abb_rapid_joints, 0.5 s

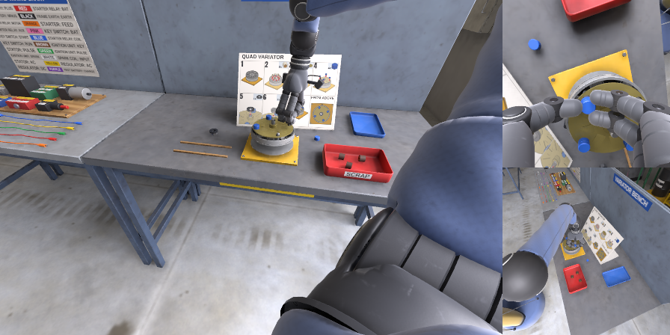R joints -3 124 -5 109 -68 33 11, 554 -661 109, 0 9 -100, -24 97 9, 8, tips 0 -17 157, 15 14 160, -15 14 160. Torso joints 537. Base. Head -43 39. Camera 116 -66 484, 57 -53 -63, -68 -73 0
MoveAbsJ [-3.0,123.6,-5.0,109.0,-67.8,33.2,11.1], vmax, fine, tool0;
g_MoveTo 8.1;
Set_thumb [0.0,-16.6,157.3];
Set_index [15.2,13.8,159.9];
Set_middle [-15.2,14.3,159.8];
Set_torso [536.8];
Set_base [0.0,0.0,0.0];
Set_head [-42.9,38.8];

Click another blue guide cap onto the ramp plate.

MoveAbsJ [-3.3,122.4,-5.5,110.0,-67.0,31.0,11.9], vmax, fine, tool0;
g_MoveTo 0.0;
Set_thumb [0.0,-10.2,154.3];
Set_index [15.2,7.0,156.1];
Set_middle [-15.2,6.6,155.7];
